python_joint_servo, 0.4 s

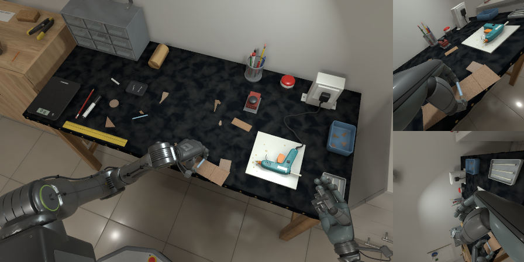R joints 55 7 46 98 -67 56, 818 35 240, -23 87 44, 66 47 -58, 30, tips 18 32 148, 28 79 150, 7 80 150, -12 48 78, -26 46 71. L joints 11 21 131 9 -104 41, 547 338 22, 8 -15 -99, -90 -45 0, 30, tips 18 -27 148, 17 -96 149, 7 -53 75, -12 -51 66, -26 -50 61. Torso joints 639. Camera 410 -61 1059, 16 46 -87, 91 -41 -5
right.servo_j([0.963, 0.125, 0.806, 1.710, -1.176, 0.985])
right.gripper.move(0.030)
right.move_thumb(0.018, 0.032, 0.148)
right.move_index(0.028, 0.079, 0.150)
right.move_middle(0.007, 0.080, 0.150)
right.move_ring(-0.012, 0.048, 0.078)
right.move_little(-0.026, 0.046, 0.071)
left.servo_j([0.196, 0.371, 2.278, 0.158, -1.817, 0.719])
left.gripper.move(0.030)
left.move_thumb(0.018, -0.027, 0.148)
left.move_index(0.017, -0.096, 0.149)
left.move_middle(0.007, -0.053, 0.075)
left.move_ring(-0.012, -0.051, 0.066)
left.move_little(-0.026, -0.050, 0.061)
torso.move(0.639)

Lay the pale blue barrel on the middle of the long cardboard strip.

right.move_little(-0.026, 0.046, 0.070)
left.gripper.move(0.031)
left.move_thumb(0.018, -0.022, 0.150)
left.move_index(0.017, -0.100, 0.151)
left.move_middle(0.007, -0.053, 0.078)
left.move_ring(-0.012, -0.050, 0.067)
left.move_little(-0.025, -0.049, 0.061)
